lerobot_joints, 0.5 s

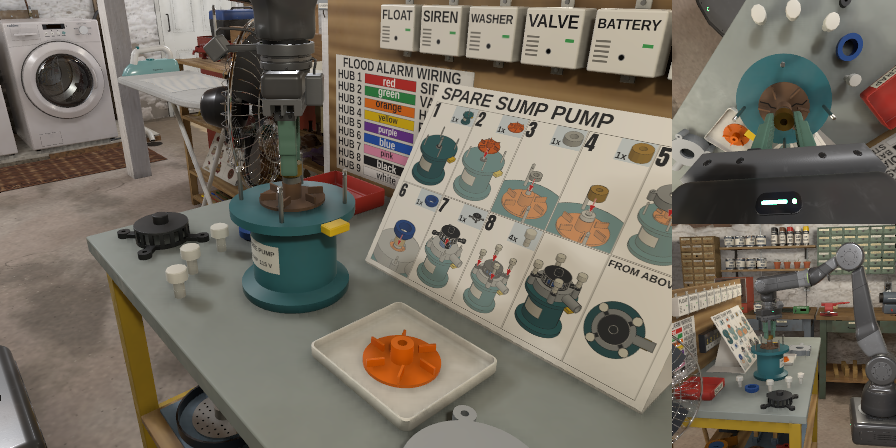R joints 8 24 75 0 81 -147, 525 -130 188, 0 0 -100, 66 76 0, 27. Torso joints 382. Base. Camera 156 -691 396, 57 72 -41, 78 -62 -1
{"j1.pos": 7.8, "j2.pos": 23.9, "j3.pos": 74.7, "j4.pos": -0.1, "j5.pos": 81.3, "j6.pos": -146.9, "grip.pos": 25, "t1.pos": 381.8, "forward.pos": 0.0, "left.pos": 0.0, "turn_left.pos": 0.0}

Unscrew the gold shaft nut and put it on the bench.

{"j1.pos": 7.9, "j2.pos": 24.0, "j3.pos": 74.9, "j4.pos": 0.0, "j5.pos": 81.1, "j6.pos": -156.9, "grip.pos": 38, "t1.pos": 381.6, "forward.pos": 0.0, "left.pos": -0.1, "turn_left.pos": 0.0}
